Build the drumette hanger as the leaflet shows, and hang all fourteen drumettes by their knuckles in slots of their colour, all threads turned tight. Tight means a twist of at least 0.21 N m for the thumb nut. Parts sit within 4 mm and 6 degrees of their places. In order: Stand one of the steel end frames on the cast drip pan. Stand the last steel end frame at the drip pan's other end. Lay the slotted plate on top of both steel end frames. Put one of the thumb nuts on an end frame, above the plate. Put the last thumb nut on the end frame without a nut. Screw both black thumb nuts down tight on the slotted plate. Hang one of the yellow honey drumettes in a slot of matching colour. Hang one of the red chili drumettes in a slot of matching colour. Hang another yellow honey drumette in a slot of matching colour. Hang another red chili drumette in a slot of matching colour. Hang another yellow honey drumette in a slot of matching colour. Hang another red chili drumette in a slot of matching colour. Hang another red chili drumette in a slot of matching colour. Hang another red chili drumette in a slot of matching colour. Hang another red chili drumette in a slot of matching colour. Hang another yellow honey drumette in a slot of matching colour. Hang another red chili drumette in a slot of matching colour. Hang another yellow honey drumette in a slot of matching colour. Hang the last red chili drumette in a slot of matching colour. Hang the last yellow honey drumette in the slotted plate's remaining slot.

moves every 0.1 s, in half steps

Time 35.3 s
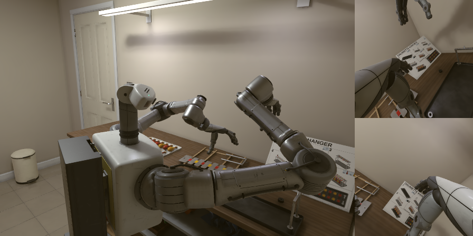C515 R600567497519596522562471573104t508482629i525620631m506621631r489621627e593573394 L557605511527596496409524466104t507522627i525377629m507377629r489377626e476578577

L489418489501492510500i500506503m500505503r500505503
L505404471500482524500t500497500i500504502m500504502r500504502
L514406461501478532500t500498501
L516418460503478532500t499494502i500507503m500505502e568402431
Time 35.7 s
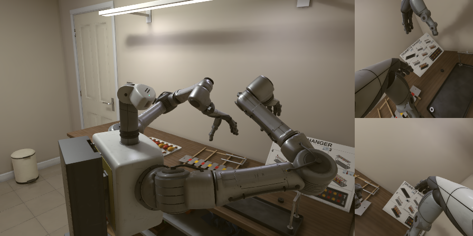C515 R601567497519596522563471573104t508482629i525620631m506621631r489621627e593573394 L557589507514599498410512457104t508517629i525382632m507382632r489382628e484563570

L511436469502480526500t500501500i500499500m500500501e542404438
L506452479502484518500t500499501i500498500m500499500e524424452
L501474490501492510500i500497499e512460473
L500490496
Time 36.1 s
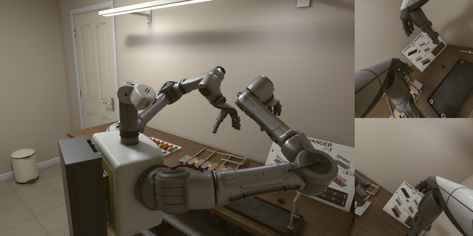C515 R600567496519596522562471573104t508482629i525620631m506621631r489621627e593573394 L558579502499600500415499448104t508515631i525383632m507382633r489382628e490547560

hold
hold
hold
hold
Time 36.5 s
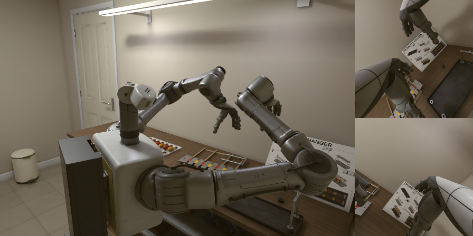C515 R601567497518596522562471573104t508482629i525620631m506621631r489621627e593573394 L558579502500600500415500448104t508515631i525383632m507382633r489382628e490547559

hold
L496496498
hold
hold
hold
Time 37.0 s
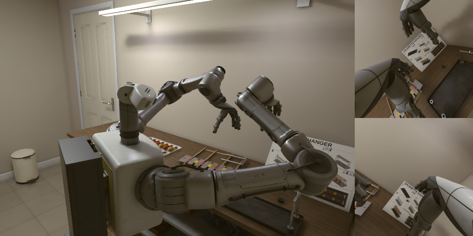C515 R601567497518596522562471573104t508482629i525620631m506621631r489621627e593573394 L558579502500600500415500448104t508515631i525383632m507382633r489382628e490547559

L488488519500500498500e475492512
L478478540497500494500e444484527
L460476572495500490500e416500550
L449484597493500491500e396522566
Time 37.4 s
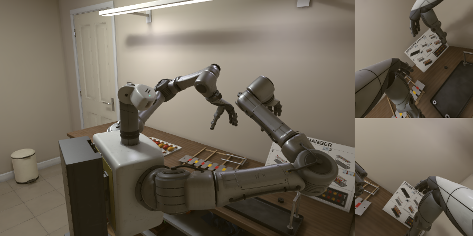C515 R601567496518596522562471573104t508482629i525620631m506621631r489621627e593573394 L555576509503600499415502448104t508515631i525383632m507382633r489382628e480545565

L442492616491498489500
L443498620491498487500
L443502618493496487500
L444504616495494488500
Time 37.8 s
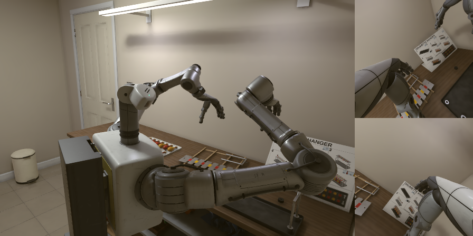C515 R600567497518596522562471573104t508482629i525620631m506621631r489621627e593573394 L544575534512599492416506447104t508515631i525383632m507382633r489382628e453553578

L446506615495488488500
L453510617497480490500
L464516614500466502500
L476518607505456514500
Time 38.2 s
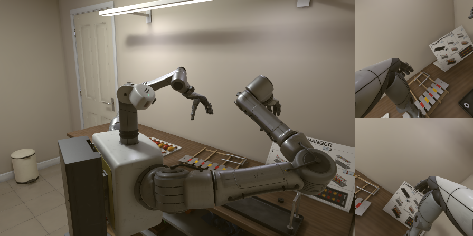C515 R600567497519596522562471573104t508482629i525620631m506621631r489621627e593573394 L535578559519598492425509435104t508515631i525383632m507382633r489382628e431558581

L485518596506456524500
L490514583506462526500
L490510567506472522500
L488506549505480516500
